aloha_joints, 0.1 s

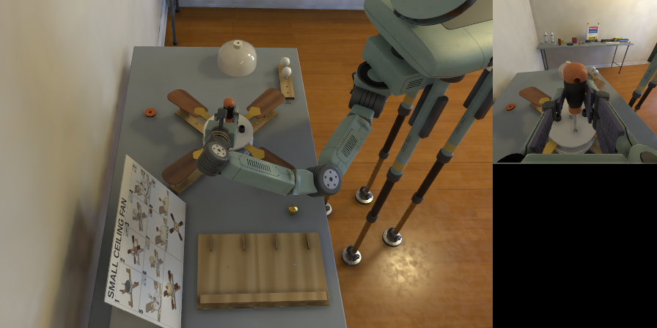R joints -41 78 53 70 35 109 65, 707 -61 1044, -50 -82 -28, -85 52 0, 32. Torso joints 587. Base. Camera 1072 823 2042, -27 -54 -79, -92 39 5
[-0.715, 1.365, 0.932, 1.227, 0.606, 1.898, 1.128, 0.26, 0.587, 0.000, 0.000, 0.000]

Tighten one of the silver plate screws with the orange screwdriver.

[-0.712, 1.372, 0.930, 1.225, 0.607, 1.899, 1.123, 0.17, 0.586, 0.000, 0.000, 0.000]
